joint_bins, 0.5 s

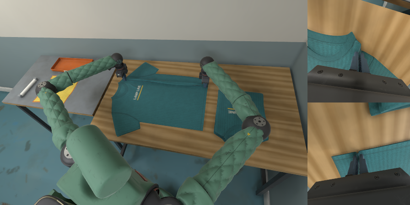R joints 86 20 -89 73 86 -88 -56, 931 -9 20, 0 0 -100, -95 -32 0, 6. L joints 93 74 -100 99 89 -82 -46, 728 583 20, 0 0 -100, 95 32 0, 4. Torso joints 547. Base. Camera 71 -327 1078, 43 43 -80, 54 -83 -16

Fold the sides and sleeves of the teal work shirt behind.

137 140 132 153 135 118 141 11 137 139 137 147 132 111 136 0 127 128 128 128
